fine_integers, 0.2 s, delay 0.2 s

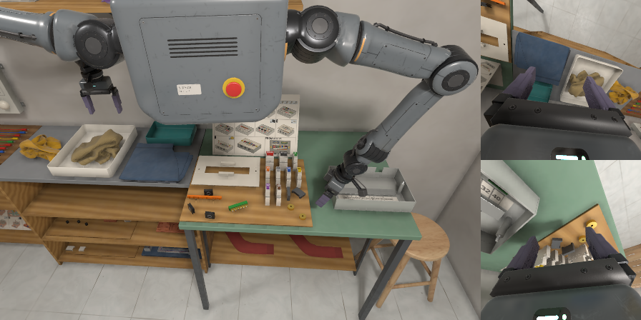R 99 -385 96, 20 28 -94, -83 56 -1, 92. L 310 436 378, 0 0 -100, 0 100 0, 94. Base. Camera -668 -65 926, 77 0 -64, -2 -100 -3
9893,-38460,9555,-13231,24911,2279,9158,30987,43571,37767,-7,31415,8,9400,0,0,0

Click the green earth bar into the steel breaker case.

9447,-27145,9682,-9866,24672,2526,9158,30990,43579,37770,-7,31415,3,9400,-2,-4,0
